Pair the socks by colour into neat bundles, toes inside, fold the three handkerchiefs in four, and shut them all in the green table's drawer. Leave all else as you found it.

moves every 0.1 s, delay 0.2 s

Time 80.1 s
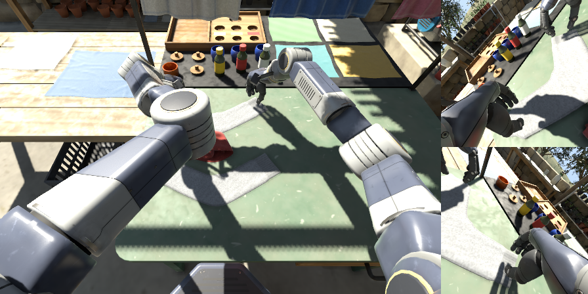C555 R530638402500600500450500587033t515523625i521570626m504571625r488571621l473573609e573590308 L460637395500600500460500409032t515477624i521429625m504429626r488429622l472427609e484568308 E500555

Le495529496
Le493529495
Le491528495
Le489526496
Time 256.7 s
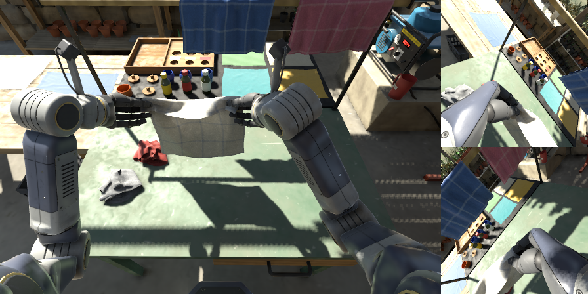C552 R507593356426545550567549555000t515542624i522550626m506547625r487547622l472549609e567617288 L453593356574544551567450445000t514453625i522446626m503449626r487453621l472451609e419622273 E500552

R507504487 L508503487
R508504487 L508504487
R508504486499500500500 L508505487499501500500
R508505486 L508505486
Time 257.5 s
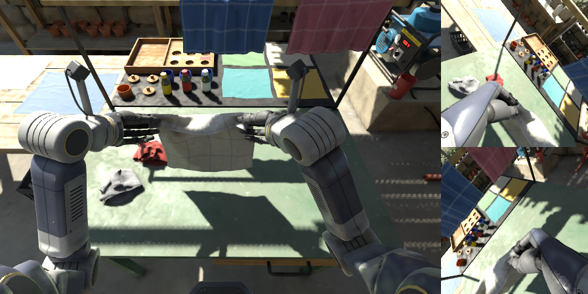C552 R513596346426546549567550554000t515542624i522550626m506547625r487547622l472549609e568623279 L459597346574546549567449446000t514453625i522446626m503449626r487453621l472451609e424626268 E500552

R507509488498500500500e502506485 L508508487498501500500
R508509488498500500500 L507509488498501500500
R507509488497500500500 L507510489497500500500
R506510489497500500500 L507511490497500500500
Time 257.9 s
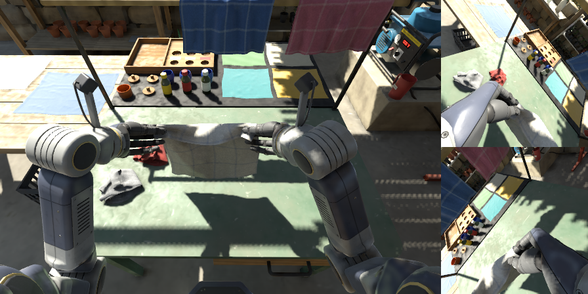C552 R517601340426547548567552553000t515542624i522550626m506547625r487547622l472549609e569627270 L463601340575547547567447447000t514453624i522446626m503449626r487453621l472451609e428630262 E500552

R506511491497500500500 L506511491497500500500
R506512492497500500500 L505511492497500501500
R505512493497500500500 L505512493497500501500
R504513494497500500500 L504513494497500500500
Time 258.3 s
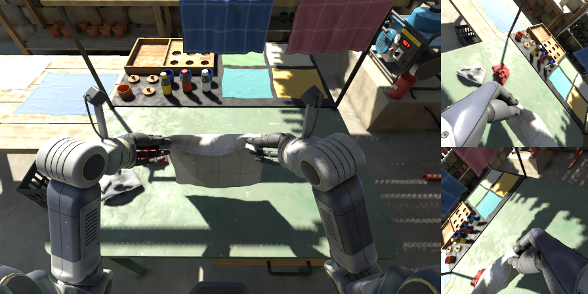C552 R520606336426549545567555550000t515542624i522550626m506547625r487547622l472549609e567630263 L465606336574549545567445450000t514453624i522446626m503449626r487453621l472451609e432631257 E500552

R503513495497500500500 L503513495497500500500
R502514496496500500500 L502513496496500500500
R501514497496500500500 L501514497496500500500
R501515499496500500500 L500515499496500500500
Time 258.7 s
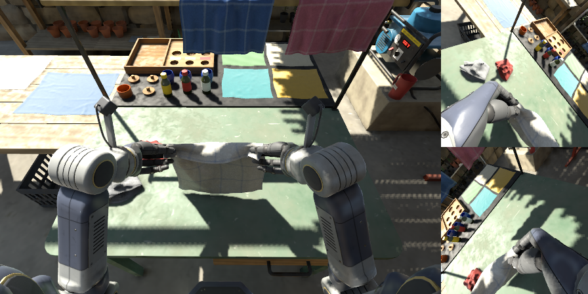C552 R521612333426551543567557548000t516542624i522551626m506547625r487547622l472549609e564632256 L467612334574551543567443452000t514453624i522446627m503449626r487453621l472451609e435633253 E500552

R501517501496500500500 L500517501495500500500
R500518502495501500500 L500518503495500500500
R500516504495501500500 L500516504495500500500
R500513507496500500500 L500513506496500500500
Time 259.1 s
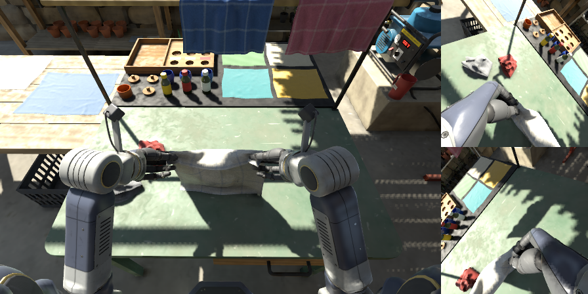C552 R522618333425553540567560545000t515542624i522551626m506547625r487547622l472549609e562633253 L467618334574554540567440456000t514453624i522446627m503449626r487453621l472451609e437633250 E500552

R501510511496500500500 L500510511496500500500e489497511
R500509514496500500500 L500509515496500500500e485496517
R500508516496500499500 L499508517496500500500
R500508516496500500500 L500508516496500500500
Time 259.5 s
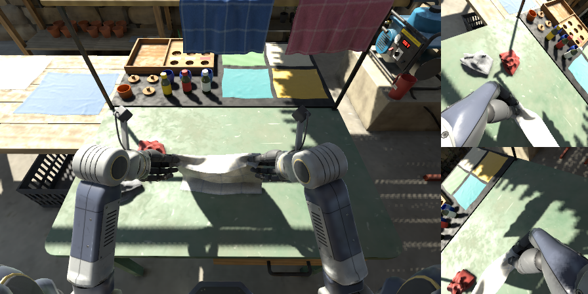C552 R522625338426556536567563539000t516542624i522551626m506546625r487547622l472549609e563632256 L467625338574557535567437461000t514453624i522446627m503449626r487453621l472451609e434632254 E500552

R501508515496500500500e510494517 L500508515497500500500
R501509514496500500500e509494515 L500509513497500500500
R500509513497500500500e506495513 L501509512496500500500
R500510512497500500500 L500510512496500500500
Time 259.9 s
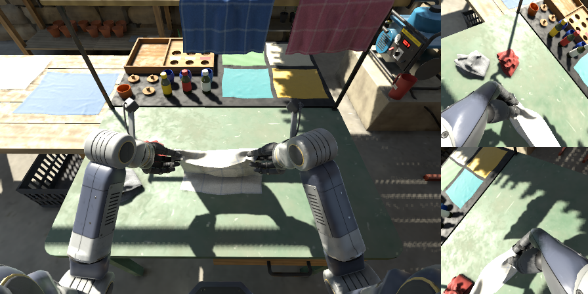C552 R522629345426559532567565535000t516542624i522551626m506546625r487547622l472549609e568629263 L467629345575558532566435464000t514453624i522446627m503449626r487453621l472451609e430630260 E500552

R500510511496500500500 L500510512496500500500
R500510511496500500500 L500510511496500501500
R500511510496500500500 L499510509496500501500
R500510508496500500500 L500510508496500500500
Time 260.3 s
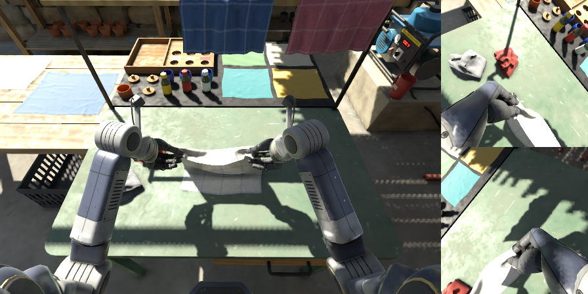C552 R522633350426560529567567532000t516542624i522551626m506546625r487547622l472549609e569628267 L467633350575560528566433468000t514453624i522446627m503449626r487453621l472451609e429629264 E500552

R501510506497500500500 L500510507497500500500
R501510506497501500500 L500510506497499500500
R500510505496500500500 L500510504496499500500
R500510505496500500500 L500510504496500500500
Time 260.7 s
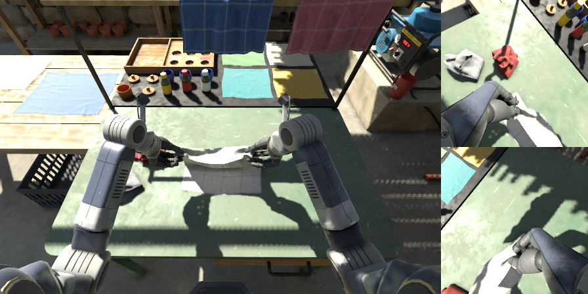C552 R522639354426562525567569528000t516542624i522551626m506546625r487547622l472549609e569626271 L467639355574562524567431472000t514453624i522446627m503449626r487453621l472451609e428627269 E500552

R501510504496500500500 L500510504496500500500
R500509503497500500500 L500510503496500500500
R500509502497500500500 L500509502497500500500
R500509502497500499500 L500508502497500500500
